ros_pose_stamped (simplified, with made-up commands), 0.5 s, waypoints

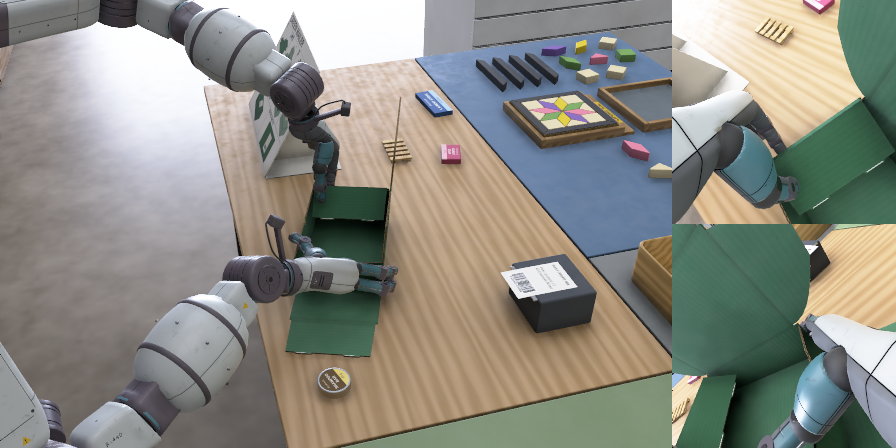R 726 -78 57, 50 78 -38, 76 -61 -24, 119, tips 28 -43 132, 30 158 133, 6 157 134. L 768 125 79, -16 -35 -92, -55 -74 38, 20, tips 21 -30 153, 22 -86 155, 9 -54 93. Base. Camera 302 -1141 941, 29 76 -58, 92 -38 -4
right_pose: {position: {x: 0.7264, y: -0.0778, z: 0.0565}, orientation: {x: -0.775, y: -0.299, z: -0.452, w: 0.326}}
right_gripper: {position: 0.1190}
right_thumb: {thumb_x: 0.0283, thumb_y: -0.0427, thumb_z: 0.1317}
right_index: {index_x: 0.0300, index_y: 0.1579, index_z: 0.1325}
right_middle: {middle_x: 0.0055, middle_y: 0.1570, middle_z: 0.1343}
left_pose: {position: {x: 0.7679, y: 0.1248, z: 0.0787}, orientation: {x: 0.933, y: -0.300, z: -0.023, w: 0.197}}
left_gripper: {position: 0.0202}
left_thumb: {thumb_x: 0.0209, thumb_y: -0.0296, thumb_z: 0.1531}
left_index: {index_x: 0.0223, index_y: -0.0860, index_z: 0.1550}
left_middle: {middle_x: 0.0089, middle_y: -0.0544, middle_z: 0.0931}
base: {forward: 0.0000, left: 0.0000, turn_left: 0.000}

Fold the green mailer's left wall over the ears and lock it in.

right_pose: {position: {x: 0.7265, y: -0.0766, z: 0.0481}, orientation: {x: -0.770, y: -0.300, z: -0.464, w: 0.320}}
right_thumb: {thumb_x: 0.0215, thumb_y: -0.0413, thumb_z: 0.1323}
right_index: {index_x: 0.0298, index_y: 0.1563, index_z: 0.1333}
right_middle: {middle_x: 0.0055, middle_y: 0.1568, middle_z: 0.1345}
left_pose: {position: {x: 0.7676, y: 0.1170, z: 0.0636}, orientation: {x: 0.966, y: -0.258, z: 0.000, w: 0.030}}
left_gripper: {position: 0.0196}
left_thumb: {thumb_x: 0.0220, thumb_y: -0.0297, thumb_z: 0.1531}
left_index: {index_x: 0.0223, index_y: -0.0848, index_z: 0.1549}
left_middle: {middle_x: 0.0083, middle_y: -0.0543, middle_z: 0.0931}
